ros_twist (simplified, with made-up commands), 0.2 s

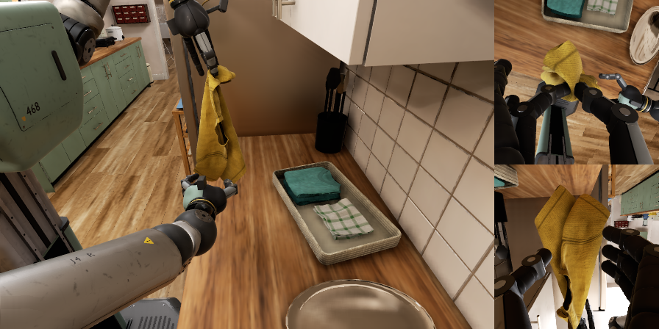R 432 5 1118, 1 95 -30, -100 0 -3, 59, tips 0 -39 145, 23 38 147, 0 38 147, -23 37 147. L 453 148 1367, 33 -6 -94, 27 -95 16, 0, tips 0 5 144, 23 -78 145, 0 -12 145, -23 -78 145. Base. Camera 524 -529 1524, 0 84 -55, 100 -3 -4

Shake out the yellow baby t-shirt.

right_twist: {linear: {x: 0.002, y: 0.000, z: -0.001}, angular: {x: 0.00, y: 0.00, z: 0.00}}
right_gripper: {position: 0.059}
right_thumb: {thumb_x: 0.000, thumb_y: 0.000, thumb_z: 0.000}
right_index: {index_x: 0.000, index_y: 0.000, index_z: 0.000}
right_middle: {middle_x: 0.000, middle_y: 0.000, middle_z: 0.000}
right_ring: {ring_x: 0.000, ring_y: 0.000, ring_z: 0.000}
left_twist: {linear: {x: 0.000, y: 0.000, z: 0.000}, angular: {x: 0.00, y: 0.00, z: 0.00}}
left_gripper: {position: 0.000}
left_thumb: {thumb_x: 0.000, thumb_y: 0.000, thumb_z: 0.000}
left_index: {index_x: 0.000, index_y: 0.000, index_z: 0.000}
left_middle: {middle_x: 0.000, middle_y: 0.000, middle_z: 0.000}
left_ring: {ring_x: 0.000, ring_y: 0.000, ring_z: 0.000}
cmd_vel: {linear: {x: 0.000, y: 0.000}, angular: {z: 0.00}}
